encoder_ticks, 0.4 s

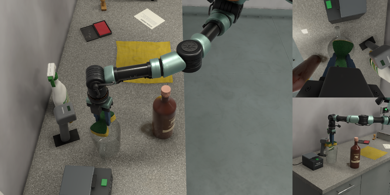R joints 0 93 97 56 84 85 117, 556 -256 200, 0 0 -100, 14 -99 0, 30. Torso joints 743. Camera 1073 179 1217, -54 -27 -80, -45 89 0
2043,3103,3155,2684,3000,3021,3376,30,743

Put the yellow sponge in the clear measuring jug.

2040,3095,3159,2692,3005,3011,3371,27,743
